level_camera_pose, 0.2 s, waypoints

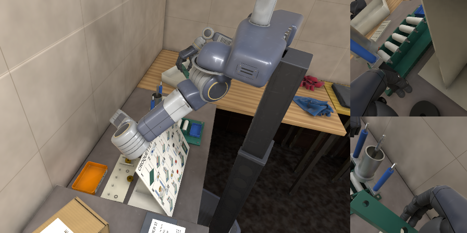R 123 666 1253, 0 100 -1, -97 0 -24, 25, tips 15 24 124, 24 64 126, 6 64 125, -10 43 56, -22 42 51. L -89 883 864, 0 100 0, -55 0 -84, 72, tips 15 -3 125, 24 -90 126, 6 -91 126, -10 -40 66, -21 -39 60. Base. Camera 1744, 7 63 77, 99 -10 0
R531666563500600499403500476025t500500500i500500500m500500500r500500500l500500500 L478721466500600500445500416072t500500500i500500500m500500500r500500500l500500500 B500500500

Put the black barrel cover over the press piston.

R531666563500600499403500476010t501519495i499492497m500492497r500499500 Lr500500499l500500499
